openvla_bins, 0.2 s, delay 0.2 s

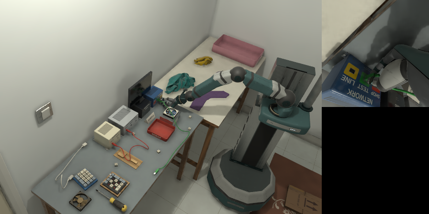R 4 -44 2041, -92 -29 26, -13 86 50, 0, tips 14 38 123, 16 58 126, 7 45 63. Base. Camera 1388, 10 -73 -68

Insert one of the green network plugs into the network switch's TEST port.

127 128 128 126 128 130 0 128 128 128 128 128 128 128 128 128 128 128 128
